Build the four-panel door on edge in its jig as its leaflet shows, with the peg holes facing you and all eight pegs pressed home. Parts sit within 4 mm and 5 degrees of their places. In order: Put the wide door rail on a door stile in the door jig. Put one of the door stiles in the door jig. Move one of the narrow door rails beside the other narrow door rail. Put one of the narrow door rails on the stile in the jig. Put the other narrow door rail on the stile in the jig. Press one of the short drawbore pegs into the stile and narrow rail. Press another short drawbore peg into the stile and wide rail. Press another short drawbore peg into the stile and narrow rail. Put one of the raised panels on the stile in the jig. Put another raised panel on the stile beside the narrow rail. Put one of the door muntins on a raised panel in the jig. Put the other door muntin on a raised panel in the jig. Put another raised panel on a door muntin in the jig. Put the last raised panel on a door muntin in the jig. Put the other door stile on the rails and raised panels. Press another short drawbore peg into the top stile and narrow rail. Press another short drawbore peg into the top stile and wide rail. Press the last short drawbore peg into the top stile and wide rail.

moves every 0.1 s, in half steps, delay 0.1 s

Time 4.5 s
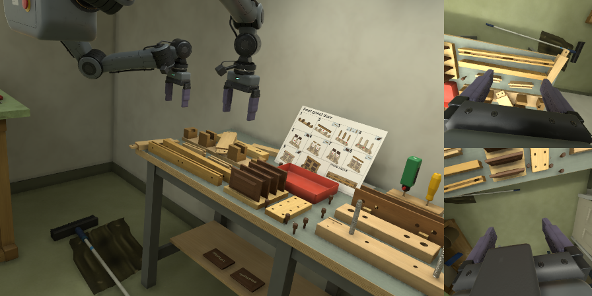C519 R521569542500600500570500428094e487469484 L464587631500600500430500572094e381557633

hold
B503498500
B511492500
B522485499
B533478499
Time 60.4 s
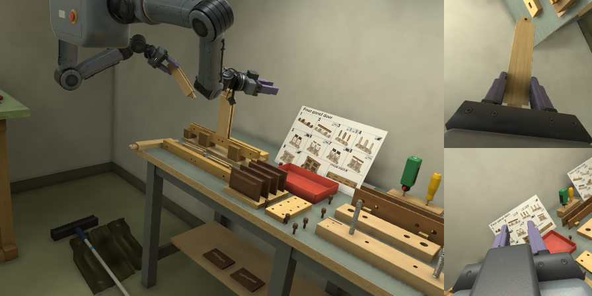C519 R556555603593512535531523408038e492498523 L454570730576554535435568535046e341582678

L557510454520518526500e511482616
L557510454522516524500
L556512453522516524500
L553514457522516526500
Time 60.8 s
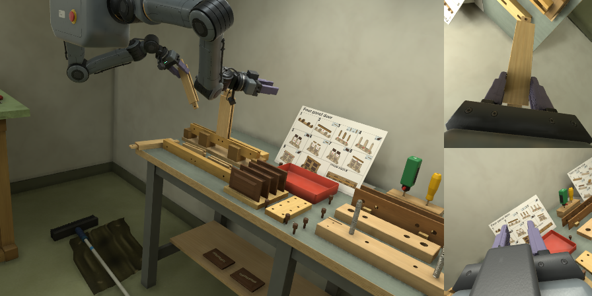C519 R556555604593512535531524408038e492498523 L467573720569563537429546554046e346574707

L556512453522514526500
L553514455522512526500
L550516461522512524500
L546522462522512524500
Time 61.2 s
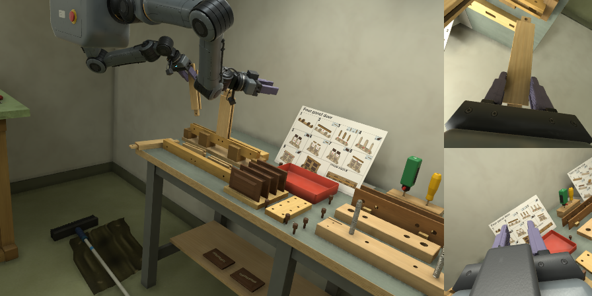C519 R556555604593512535531524408038e492498523 L478576711559569542428521566046e365565720

L540524469522510522500
L526526478517506517500
L512524488512504512500
L505516497
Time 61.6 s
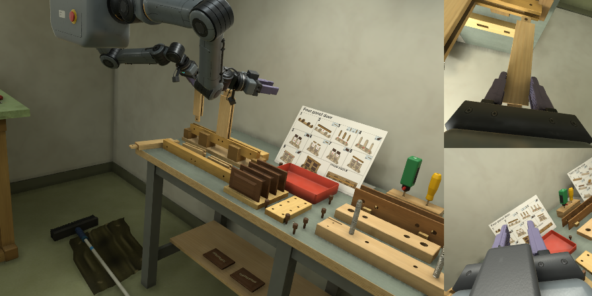C519 R556555603593512535531524408038e492498523 L484582706551570549430501572046e378560721

L502504500
hold
L498498498500500500500
L500498500
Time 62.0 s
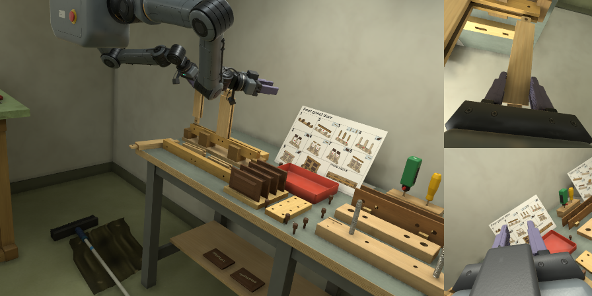C519 R556555603593512535531524408038e492498523 L484583706551571549430500572046e378560721

hold
hold
L500502500
L500508500
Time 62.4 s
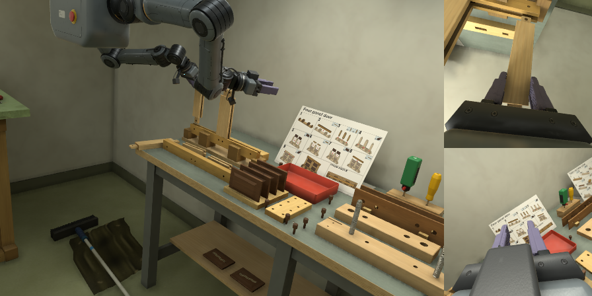C519 R556555603593512535531524408038e492498523 L485583706551571549431500572046e378560721

L500510500
L500510500500500502500
L500510500
L500512500
